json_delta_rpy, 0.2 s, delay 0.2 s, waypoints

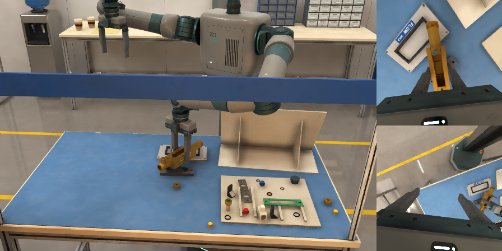R 385 -436 407, 0 0 -100, 0 100 0, 128. L 512 17 69, 0 0 -100, 11 99 0, 50. Base. Camera 1619 788 889, -74 -49 -45, -55 83 0

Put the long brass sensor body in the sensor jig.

{"right": {"position": {"x": -0.8, "y": 0.0, "z": 0.2}, "rotation": {"roll": -0.1, "pitch": -0.1, "yaw": 0.0}}, "left": {"position": {"x": -79.4, "y": -49.5, "z": 2.5}, "rotation": {"roll": -0.1, "pitch": 0.5, "yaw": -42.5}, "grip": 0.31}, "base": {"forward": 0.3, "left": 0.7, "turn_left": -0.1}}
